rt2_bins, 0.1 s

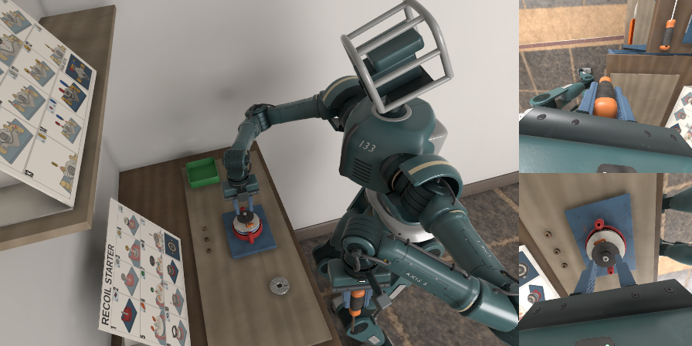R 455 -89 128, 1 1 -100, -100 0 -1, 34. L 296 390 283, -1 4 -100, 98 -20 -2, 29. Base. Camera 523 754 1030, -12 -74 -67, -97 24 -10

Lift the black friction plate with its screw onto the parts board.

0 128 128 123 128 128 128 224 128 128 128 128 128 128 254 128 128 128
